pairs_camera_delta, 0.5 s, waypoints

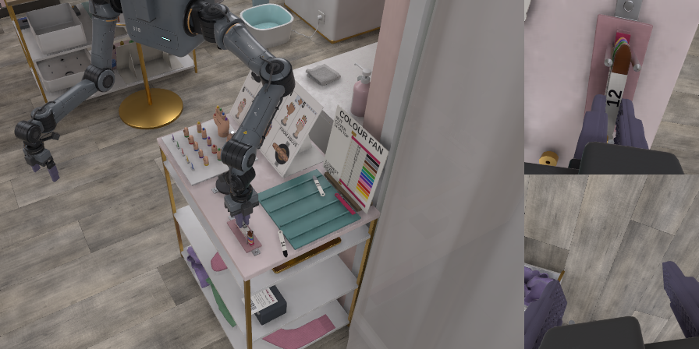R -835 -7 1972, 0 70 71, -86 -36 36, 94. L -62 148 1615, 0 70 72, -87 35 -34, 13. Base. Camera 2097, 0 -70 -71

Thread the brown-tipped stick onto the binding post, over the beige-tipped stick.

R: position x=+0 y=+0 z=-1 | L: position x=+0 y=+0 z=+0 rotation rx=-0.5 ry=+0.0 rz=+0.0 grip=+11 | base forward=+0 left=+0 turn_left=+0.0
